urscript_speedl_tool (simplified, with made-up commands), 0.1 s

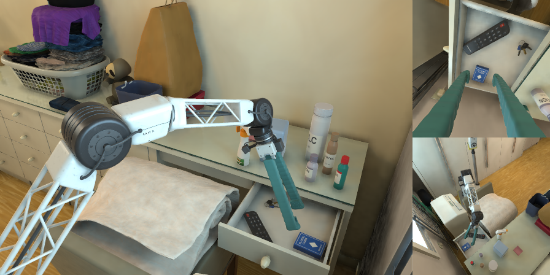R 317 820 851, 39 90 -19, 37 3 93, 92. Camera 957, 0 51 86, 100 0 0

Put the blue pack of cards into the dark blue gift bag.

speedl(in_tool([-0.006, 0.002, 0.171, 0.19, -0.17, 0.41]), a=5)
rq_move(132)
